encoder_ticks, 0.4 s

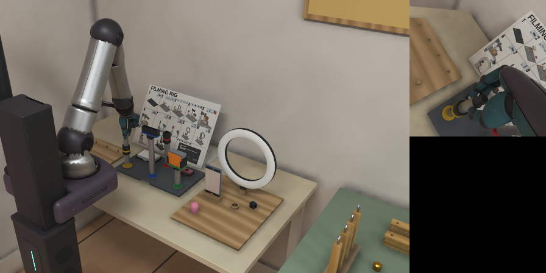R joints -2 30 20 121 -17 -4 3, 462 193 911, -6 3 -100, 85 52 -4, 14, tips 15 30 124, 24 59 125, 6 59 124, -10 43 56, -22 42 51. Torso joints 704. Base. Camera -679 -1016 1781, 72 50 -47, 58 -81 2
2020,2395,2271,3428,1856,2003,2087,14,15,30,124,24,59,125,6,59,124,-10,43,56,-22,42,51,704,0,0,2048

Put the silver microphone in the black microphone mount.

1906,2379,2159,3464,1894,1923,2074,0,17,47,118,22,50,122,6,52,122,-10,43,56,-22,42,51,704,0,0,2048
